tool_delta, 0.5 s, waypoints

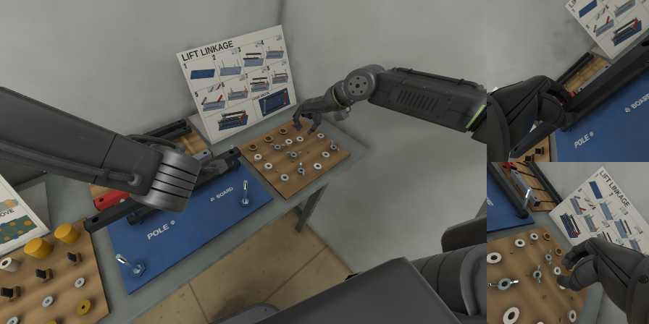R 181 420 482, 0 100 0, -79 0 61, 20, tips 13 23 104, 20 55 105, 5 55 105, -8 34 55, -17 33 50. L -151 378 257, -7 99 10, 57 12 -81, 15, tips 13 -25 104, 20 -53 105, 6 -53 105, -8 -35 47, -18 -35 43. Base. Head -20 50. Camera 541, 0 77 64, 100 0 0

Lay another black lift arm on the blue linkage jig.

R500500500500500500501t500499500i500500500m500500500r500500499l500500499 L501561518498499499485t501484495i499507497m500508497r500501501l500500500
